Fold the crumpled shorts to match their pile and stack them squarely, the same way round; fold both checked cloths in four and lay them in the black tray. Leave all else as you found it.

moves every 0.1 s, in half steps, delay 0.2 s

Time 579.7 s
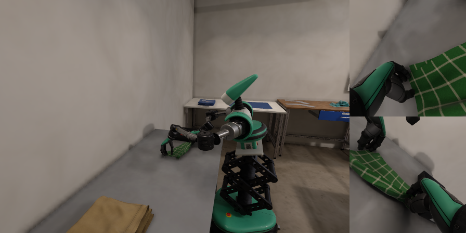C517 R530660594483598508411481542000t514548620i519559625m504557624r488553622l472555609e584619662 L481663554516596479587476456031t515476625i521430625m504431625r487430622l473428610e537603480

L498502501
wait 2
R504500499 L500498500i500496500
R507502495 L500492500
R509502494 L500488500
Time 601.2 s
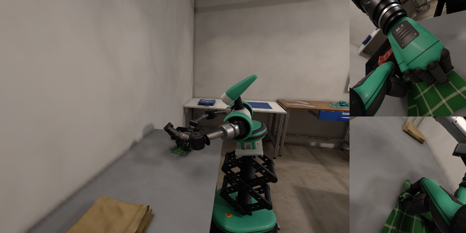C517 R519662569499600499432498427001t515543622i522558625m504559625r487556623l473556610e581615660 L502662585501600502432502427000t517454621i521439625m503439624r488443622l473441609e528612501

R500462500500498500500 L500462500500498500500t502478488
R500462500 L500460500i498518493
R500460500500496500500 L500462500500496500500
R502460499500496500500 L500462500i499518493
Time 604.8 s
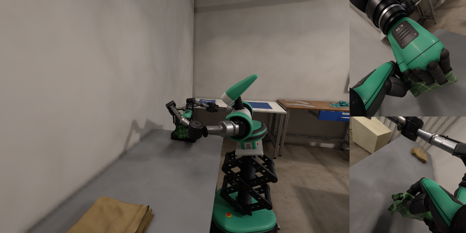C517 R522620587499600498460498408000t515543622i519559625m504558625r488555622l473555610e584600667 L500620596501600502460502408000t516454621i522439625m504439624r488444622l473442609e526596506

R499500507 L500500506
R499500513 L499500513
R497500525500498500500 L499500524500498500500
R497500531 L497500529
R499500535 L497500531
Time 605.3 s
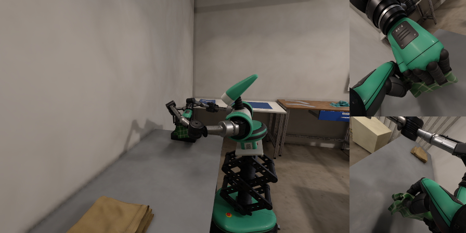C517 R522620588499600498460498408000t515543622i519559625m504558625r488555622l473555610e584600668 L500620597501600502460502408000t516454621i522439625m504439624r488444622l473442609e526596507

R499500535 L500502532
R501502534500498500500 L500502532500498500500
R501502534 L500502532
R503504533 L500502532
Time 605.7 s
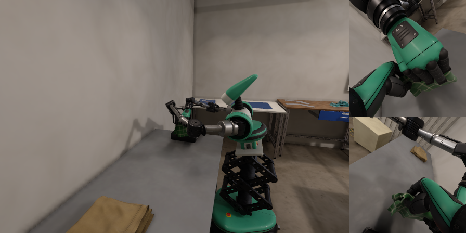C517 R521620595499600498461498408000t515543622i519559625m504558625r488555622l473555610e587602671 L499620604501600502461502408000t516454621i522439625m504439624r488444622l473442609e525595512

R503502533500498500500 L503504533501498502500e499492524
R503504533 L505504533
R505504533502498499500 L506502532
R507506534 L506504532500498500500
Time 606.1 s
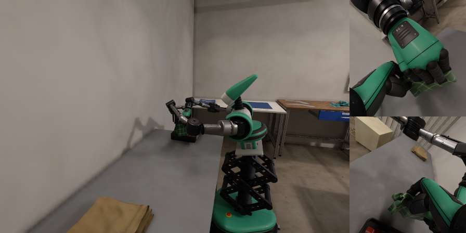C517 R521621601499600498462498407000t515543622i519559625m504558625r488555622l473555610e590603674 L499621610501600502462502407000t516454621i522439625m504439624r488444622l473442609e524595518

R507504534500498500500 L507506534
R507506534 L506506532
R508506531e520500518 L508506531
R512508530 L512508530
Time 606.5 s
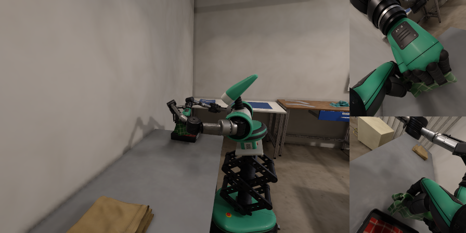C517 R522622608499600499464498407000t515543622i519559625m504558625r488555622l473555610e593604677 L500622617501600502463502407000t516454621i522439625m504439624r488444622l473442609e524594523

R514510529 L514510529
R514514529 L514512529
R511514528 L511514528
R512516525 L513516527
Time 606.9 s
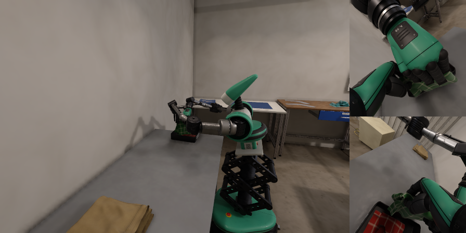C517 R524623614499600498464498407000t515543622i519559625m504558625r488555622l473555610e597605680 L502623623501600502463502407000t516454621i522439625m504439624r488444622l473442609e524595528

R512518525 L512518525
R512522523 L511522522e501502513
R508524520 L508524520
R507528517 L507528517
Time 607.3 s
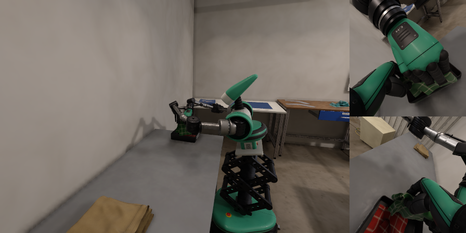C517 R527627620499600498464498407000t515543622i519559625m504558625r488555622l473555610e601607683 L505627629501600502463502407000t516454621i522439625m504439624r488444622l473442609e525596532

R506528515 L506528515
R507528517 L508528514
R509526518 L509526518
R509524522498500501500 L511526522498500501500
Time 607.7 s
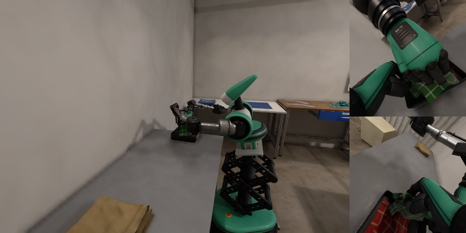C517 R528632624500600498464498407000t515543622i519559625m504558625r488555622l473555610e605610685 L506632632501600502463502407000t516454621i522439625m504439624r488444622l473442609e525598534

R510522524496500501500 L510524524496500501500
R510520526494500502500e529506514 L510520526495500504500
R512518525 L510518526
R513518527496500501500 L513516527496500501500
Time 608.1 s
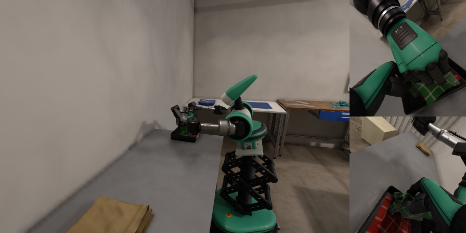C517 R530637628499600497464497407000t515543622i519559625m504558625r488555622l473555610e609613687 L508638636500600500463500407000t516454621i522439625m504439624r488444622l473442609e526600538

R511516528494500502500 L513514527494500502500
R512514530494500502500 L512514530494500502500
R512512530494500502500 L512510530494500502500
R512508523 L512508523
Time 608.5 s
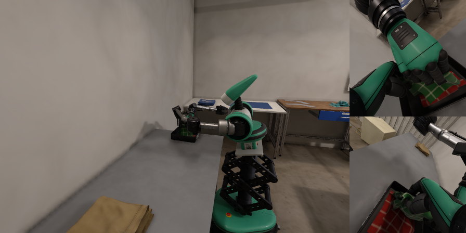C517 R532641633498600494464493407000t515543622i519559625m504558625r488555622l473555610e614614689 L510641642499600497463497407000t516454621i522440625m504439624r488444622l473442609e527600544

R507504519498500501500 L509504516499500503500
R504502509 L504502509
hold
R502500499
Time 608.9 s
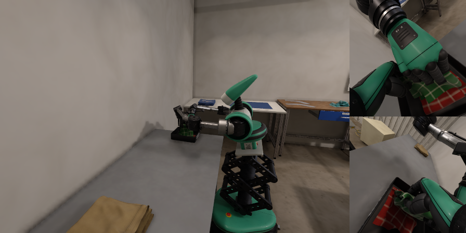C517 R534643638496600491464490407000t515543622i519559625m504558625r488555622l473555610e619615691 L512643647498600494463494407000t516454621i522440625m504439624r488444622l473442609e530600550

hold
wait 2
R501502502498500501500 L501502502498500501500
R502504506 L501504504
R503506507498502501500 L503506507498500501500
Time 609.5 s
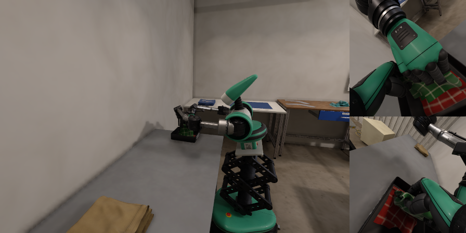C517 R534643638497600491464490407000t515543622i519559625m504558625r488555622l473555610e619615691 L512643647497600494464494407000t516454621i522440625m504439624r488444622l473442609e530600551

R504506509499502503500 L504508509498500501500
R505508507 L506508509496500501500
R505508507498500501500 L505508507
R503508507496500501500 L503506507
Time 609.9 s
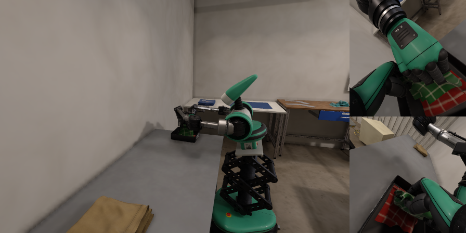C517 R535645640495599489464488408000t515543622i519559625m504558625r488555622l473555610e621616691 L513645649497600493464492407000t516454621i522440625m504439624r488444622l473442609e531600553

R504508509 L503508507498500501500e507494512
R503508507498500501500 L503508507
R505508507498500501500 L503508507498500501500
R505510507498500501500 L503510507498500501500
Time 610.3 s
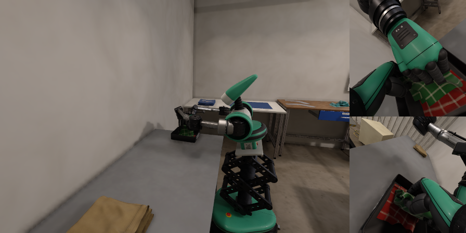C517 R535647642495599488464487408000t515543622i519559625m504558625r488555622l473555610e623617691 L513647650496600491464490407000t516454621i522440625m504439624r488444622l473442609e532600555

R503510507498500501500 L503508507496500501500
R503508507498500501500 L503508507
R503508507498500501500 L503508507
R503508507 L502510506
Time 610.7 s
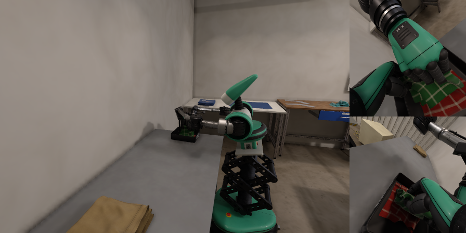C517 R536649643494599486464485408000t515543622i519559625m504558625r488555622l473555610e624617692 L514648652496599489464488408000t516454621i522440625m504439624r488444622l473442609e533600558

R502510506498500501500 L502510506
R502510506 L502510506
R502510506 L502510506
R504510505 L504510505
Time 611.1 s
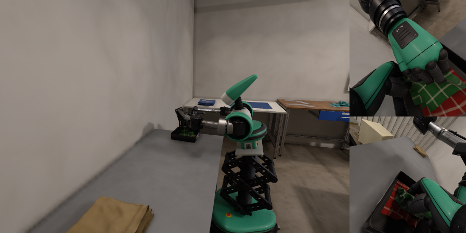C517 R536651644494599485464484408000t515543622i519559625m504558625r488555622l473555610e626618692 L514651653496599489464488408000t516454621i522440625m504439624r488444622l473442609e534601559

R503510503 L504510505498500501500
R503510503 L502510506
R501510504 L502510506
R502512506 L501510504
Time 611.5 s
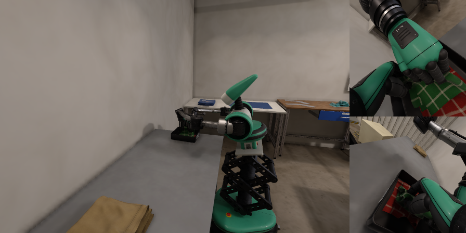C517 R537653645494599485464484408000t515543622i519559625m504558625r488555622l473555610e627618692 L515653654496599488464487408000t516454621i522440625m504439624r488444622l473442609e535602561

R501510504 L501510504
R503510503 L501510504
R503508503 L503510503
R501506504
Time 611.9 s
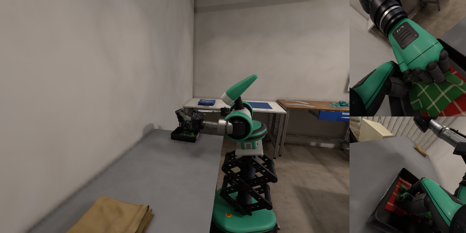C517 R537655646494599485464484408000t515543622i519559625m504558625r488555622l473555610e627619692 L515655655496599488464487408000t516454621i522440625m504439624r488444622l473442609e536603562

L500502500
hold
R501500497 L500500500
hold
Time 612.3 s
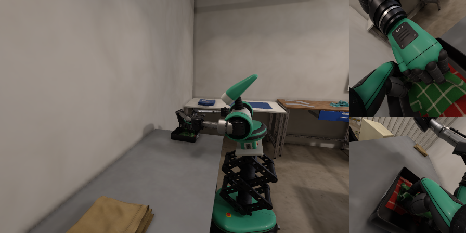C517 R537656647494599485464484408000t515543622i519559625m504558625r488555622l473555610e628619692 L515656655495599488464487408000t516454621i522440625m504439624r488444622l473442609e537604563

R502500499t504525487
R501500504t503515493i502488495m500497498r500503500l499504500 L501498502t501488494i499511496m500504498r500496500l499497500
R502500506t501495500i502501499m500506500r500511500l500509500 L502498506t499508501i499499499m500496500r500491500l499490500
R503498507t500481502i502511500m500512500r500516500l500515500 L503498507t499522503i499490500m500490501r500487500l500490500
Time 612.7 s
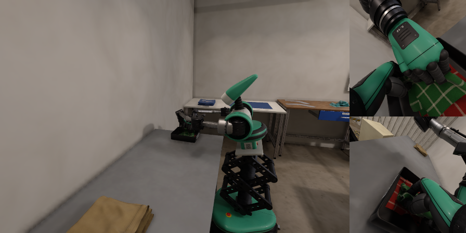C517 R537656647494599485464484408000t515543622i519559625m504558625r488555622l473555610e628619692 L515656655495599488464487408000t516454621i522440625m504439624r488444622l473442609e537604563

R503498507t499478502i500513500m500512500r500513499l500510500 L505500507t499524503i500488501m500490501r500488500l500488500
R503500507t499480502m500509501l501508500 L505500507t499519502
R503500507t500492501i500504500m500503501l500506499 L503500507t500507500i500496500m500498500
R503500507r500501500 L503498507t500501500
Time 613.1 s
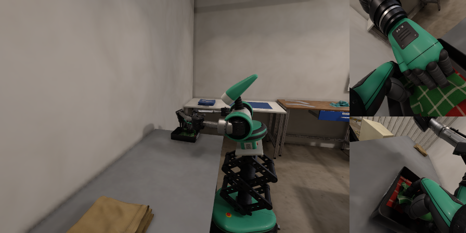C517 R538656648494599485464484408028t515526624i521569625m504570625r488570622l472569610e628619692 L516656657495599488464487408029t515474624i521430625m504430625r488430622l472430610e538604564

R503498507t500501500 L505498507i500501500
R504492505l500501500 L504490505
R504484505t500501500 L502484506
R502478506 L503478507
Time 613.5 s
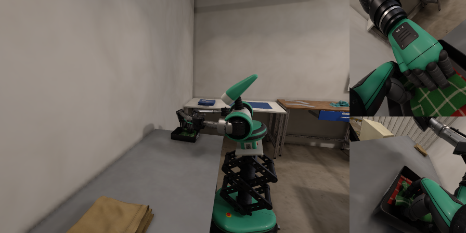C517 R538656650494599485464484408035t515522624i521571625m504572626r487572621l472574609e629619692 L516656658496599488464487408034t515478624i521428625m504429625r488428622l472427609e539604566

R503478507 L503480507
R503478507 L503480507
R503480507 L502480506
R503480507e504486505 L502478506
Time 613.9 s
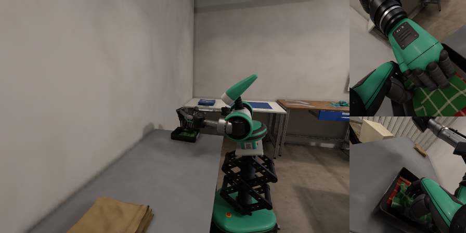C517 R539652651494599485464484408034t515522624i521571625m504571626r487572621l473574609e629618692 L517652660496599488464487408034t515478624i521429626m504429625r488428622l472427609e540602568

R503478507 L502478506
R501472504 L504474505
R500468500 L503468501
R501466497 L500464500
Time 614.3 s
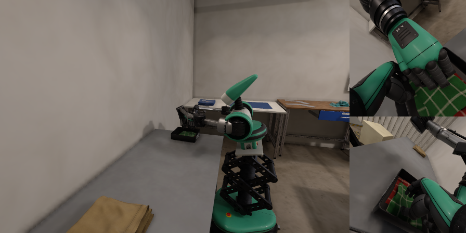C517 R540648652494599485464484408034t515522624i521571625m504571626r487572621l473574609e630616693 L517648661496599488464487408034t515478624i521429626m504429625r488428622l472427609e542600569

R501464497 L499464498
R500464500 L500464500
R500466500 L500466500
R500470500 L500470500
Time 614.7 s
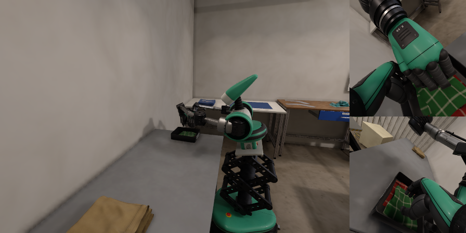C517 R540641652494599485464484408034t515522624i521571625m504571626r487572621l473574609e629614693 L517641661495599488464487408034t515478624i521429626m504429625r488428622l472427609e542597570

R500476500 L502478499
R500486500 L502486499
hold
hold
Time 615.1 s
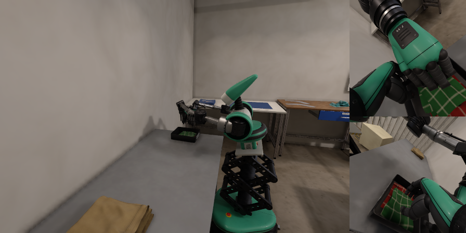C517 R540636652494599485464484408034t515522624i521571625m504571626r487572621l473574609e628613693 L517636661496599488464487408034t515478624i521429626m504429625r488428622l472427609e543594571

hold
R507490497502502499500 L490488496502498499500
R515478494506506498500 L478472489504496499500
R523464493509508496500 L464454480506496500500
R529458491511510496500 L458446472508496499500e483472479
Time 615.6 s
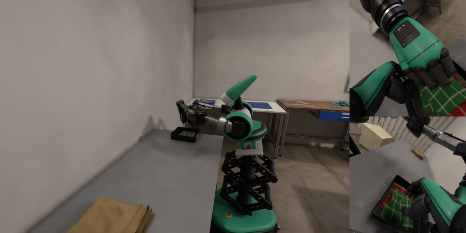C517 R540635652494599486463485408034t515522624i521571625m504571626r487572621l473574609e628612694 L516634661496599489464488407034t515478624i521429626m504429625r488428622l472427609e543594571

R531458492510514494500 L455448458507494497500
R530462490510520494500 L457456446507490497500
R526472494509524494500 L462470433507486497500e443490407
R523478497505528496500 L467478425506482498500
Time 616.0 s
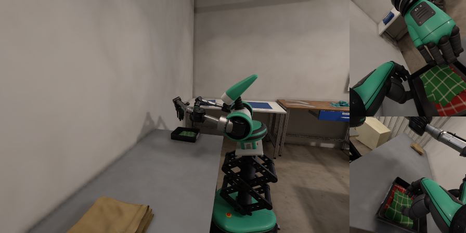C517 R546627651497600493455492411034t515522624i521571625m504571626r487572621l473574609e632608695 L508624654498600494468493406034t515478624i521429626m504429625r488428622l472427609e540589566

R520484503503528497500 L474484420504480499500
R519486505501526497500 L477484421504482499500
R517488506502526499500 L479488420504482499500
R515490505502526499500 L479490420502482499500e481498411
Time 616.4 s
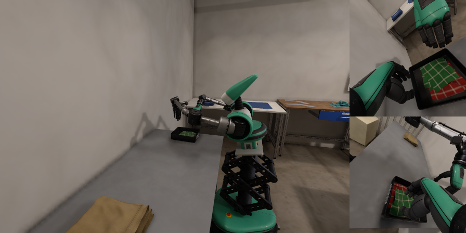C517 R551623651498600498439497421034t515522624i521571625m504571626r487572621l473574609e638605696 L502620639499600497480497402034t515478624i521429626m504429625r488428622l472427609e529588546

R515492505503526497500 L480494419502484499500e488496412
R515492505503524497500 L480494419502484499500
R515490505502526499500 L480496418502482499500
R515492505502528499500 L482498419501478497500
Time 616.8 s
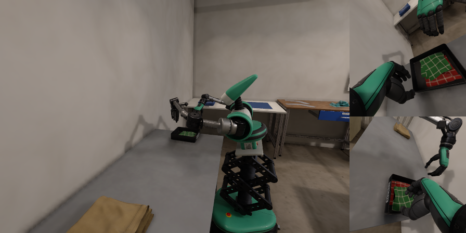C517 R554621652499600499425499433034t515522624i521571625m504571626r487572621l473574609e644603696 L498618623499600500491499400034t515478624i521429626m504429625r488428622l472427609e525588527

R514492503500530500500 L486500417501476497500
R516492502499530498500 L490500418500476500500e514500417
R514492503500528500500 L492498417500478500500e519496419
R514492503500528500500 L495498418500478500500e523494424
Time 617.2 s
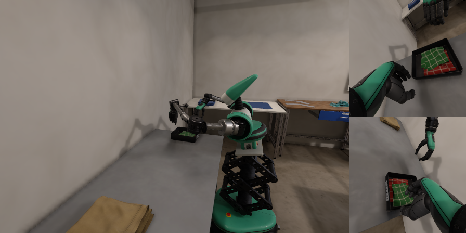C517 R557620653499600500414500450034t515522624i521571625m504571626r487572621l473574609e649601696 L494618607500600501507501400034t515478624i521429626m504429625r488428622l472427609e525589510

R512494504500528500500 L497498417499476498500e527498427
R512496502500528500500 L499500418497476499500
R510496503502524499500 L498500432498482501500
R507496501500518500500 L499498451500488500500
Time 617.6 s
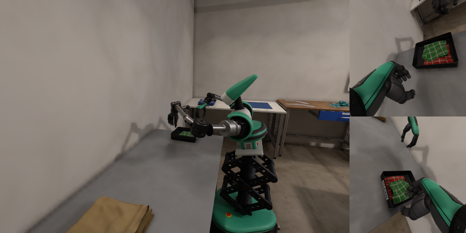C517 R559619654499600500405500468034t515522624i521571625m504571626r487572621l473574609e654599695 L494618590500600501523501403034t515478624i521429626m504429625r488428622l472427609e530589494

L500498474
hold
hold
hold
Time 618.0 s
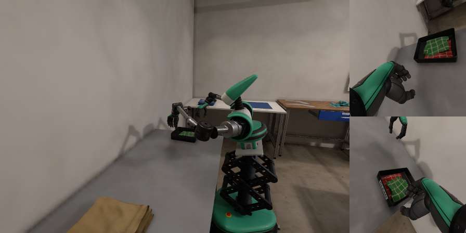C517 R560618654499600500402499478034t515522624i521571625m504571626r487572621l473574609e656599695 L494618581500600501531501405034t515478624i521429626m504429625r488428622l472427609e535590485

L500500500500498500500
L500500500
hold
hold
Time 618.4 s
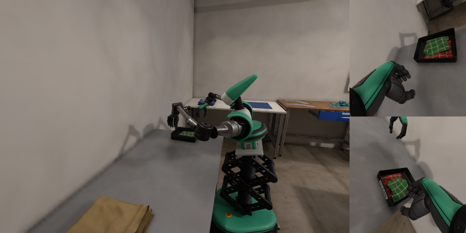C517 R560618654499600500403499478034t515522624i521571625m504571626r487572621l473574609e656599695 L494618582500600500531500405034t515478624i521429626m504429625r488428622l472427609e534590485

R503498501500502500500t500494500i500506500m500506500r500506500l500506500 L501498497t500506500i500494500m500494500r500494500l500494500
R503494501t500489500i500511500m500511500r500512500l500511500 L501494493500498500500t500511500i500489500m500489500r500489500l501491500
R504490500502504499500t500484500i500516500m500516500r500516500l500516500 L503490486500494500500t500516500i500484500m500484500r500487500l500484499
R506488500499506498500t500482500i500517500m500517500r500517500l500516498 L504488483500492500500t500518500i500482500m500483500r500485500l500484498
R506488500500506500500t500481500i500518500m500518500r500515500l500515496 L505488481500492500500t500519500i500484500m500482500r500483499l500484496
R507488501500506500500t500484499i500517499m500518499r500518500l500512495 L505488481500492500500t500516500i500485500m500482500r500483500l500487494
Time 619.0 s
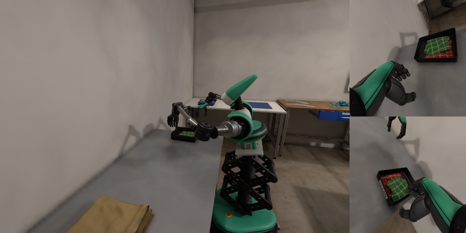C517 R561617654499600500402500479049t515515624i521579625m504579626r487580621l472582609e656599695 L494617581500600500532500405048t515484624i521422626m504421625r487421622l472420610e535590484

R507490501500506500500t500487499i500512499m500514500r500511500l500508496 L506490483498492501500t500514499i500490499m500486500r500485500l500491495
R507490501500506500500i500507499r500507500l500506497 L504490483498492501500i500493499l500493496
R507488501500504500500t500496499m500503500r500504500 L504488483500492500500i500495499r500495500l499494497
R507488501500506500500 L505486481500492500500
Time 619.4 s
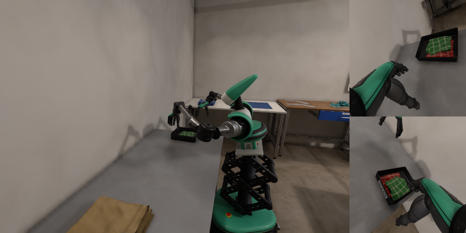C517 R562615654500600500401500484096t515492624i521604625m504604625r487603622l472601604e656598695 L495615577500600500538500408096t515509624i521399625m504397626r487398622l473401605e537590481

R507488501499506498500 L505488481500492500500
R506488500500506500500 L505488481499492498500
R504488500500504500500 L504490483499492498500
R505488502500506500500 L504488483500492500500
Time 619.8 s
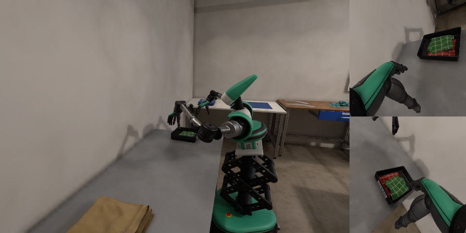C517 R564613655500600500401500488096t515488623i521605624m504607626r487607622l472604602e657598695 L496613573499600500543500410096t515512623i521396625m504394626r487393622l472396602e539589478

R505488502 L505488481500492500500
R507488501500506500500 L505488481500492500500
R507490501502506499500 L505488481500492500500
R507490501502506499500 L504488483500492500500
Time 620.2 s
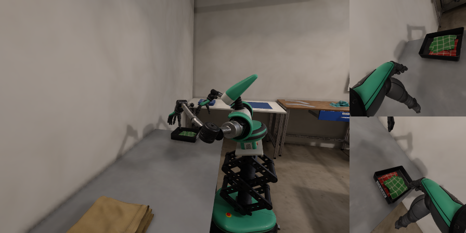C517 R565611655500600500400500491096t515488623i521605624m504607625r487607622l472604602e657597695 L497611569500600500548500412096t515512623i521396625m504394626r487393622l472395602e541589476

R504490500499504498500 L503490486500494500500
R504492500 L503494490500496500500
R502496499500502500500 L502496495
hold
